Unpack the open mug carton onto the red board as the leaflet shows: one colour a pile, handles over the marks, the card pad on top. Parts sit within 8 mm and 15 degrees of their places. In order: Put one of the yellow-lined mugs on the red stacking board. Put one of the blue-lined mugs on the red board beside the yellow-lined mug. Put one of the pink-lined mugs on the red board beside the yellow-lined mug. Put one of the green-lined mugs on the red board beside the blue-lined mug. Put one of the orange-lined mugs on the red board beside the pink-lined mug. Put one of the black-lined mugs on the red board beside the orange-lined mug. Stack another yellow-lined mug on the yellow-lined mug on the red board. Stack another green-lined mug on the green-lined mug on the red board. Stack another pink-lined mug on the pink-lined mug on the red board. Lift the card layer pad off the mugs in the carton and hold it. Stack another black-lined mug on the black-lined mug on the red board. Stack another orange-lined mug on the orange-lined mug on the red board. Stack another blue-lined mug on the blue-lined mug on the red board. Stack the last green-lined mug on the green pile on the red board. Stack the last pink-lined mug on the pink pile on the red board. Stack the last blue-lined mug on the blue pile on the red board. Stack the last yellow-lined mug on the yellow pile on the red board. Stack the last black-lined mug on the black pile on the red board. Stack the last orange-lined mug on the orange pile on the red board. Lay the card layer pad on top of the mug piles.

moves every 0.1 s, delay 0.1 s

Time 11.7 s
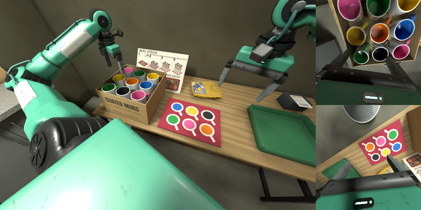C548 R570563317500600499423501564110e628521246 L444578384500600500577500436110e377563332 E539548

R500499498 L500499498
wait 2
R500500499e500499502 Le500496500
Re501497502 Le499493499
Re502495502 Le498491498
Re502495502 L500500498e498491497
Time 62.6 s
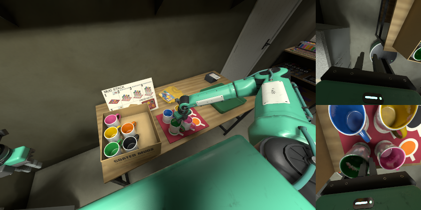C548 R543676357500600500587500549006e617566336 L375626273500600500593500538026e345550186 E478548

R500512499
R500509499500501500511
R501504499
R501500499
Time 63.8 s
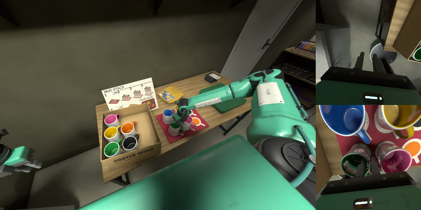C548 R543678357500600501587500549017e615568338 L375625273500600500593500538026e345550186 E478548

R494465497500493500500e505484498
R486465496500488500500e497485503
R478467495500483499500e490487508
R471469494500481499500e482488513
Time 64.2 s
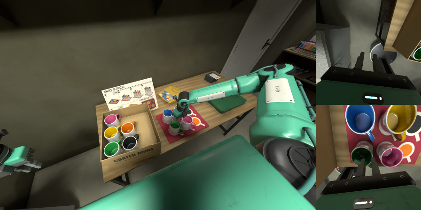C548 R539664357499600500580501560017e617562337 L375625273500600500593500538026e345550187 E478548

R468472493500481500500e479488513
R467474493500482500500e476488515
R467476492500482500500
R465479492500481500500
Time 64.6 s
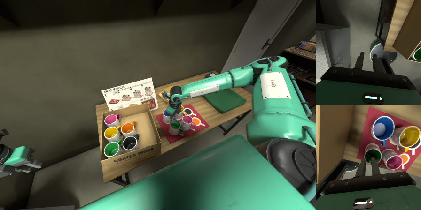C548 R525653354500600500560500580017e610557342 L375626273500600500593500538026e345550187 E478548

R463481492500481500500
R462484492500481500500
R461487492500482500500e462492515
R461490492500482500500
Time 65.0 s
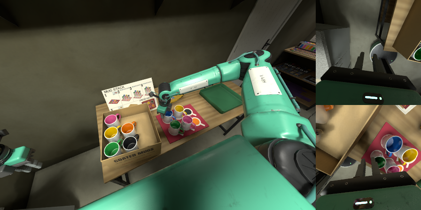C548 R509645351500600500536500593017e597554348 L375626273500600500593500538026e345550187 E478548

R460492491500481500500
R460495491500481501500
R460497491500481501500
R460499492500482500500
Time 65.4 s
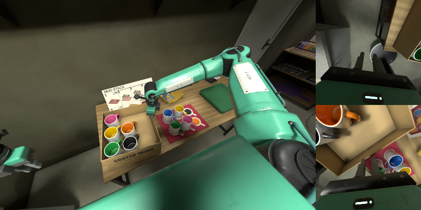C548 R492643348500600500509500600017e580552353 L375626273500600500593500538026e346550187 E478548

R460500491500482500500e455500505
R460500491500481500500e457501503 Le499497502
R460499491500481500500e460504502
R460499491500482501500e460505500
